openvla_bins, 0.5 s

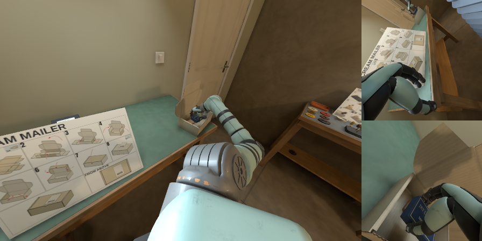R 100 -15 805, 2 68 73, -72 -50 48, 46, tips 12 10 105, 17 68 105, 3 68 105. L -454 373 170, -31 65 70, -32 62 -72, 41, tips 12 -12 105, 18 -67 105, 3 -66 105. Base. Head -72 36. Camera 569, 13 -78 -61

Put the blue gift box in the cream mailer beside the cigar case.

121 169 161 129 128 128 99 128 128 128 128 128 128 128 128 128 128 128 128 128 128 128 131 128 128 128 128 128 128 128 128 128 128 128 128 128 128
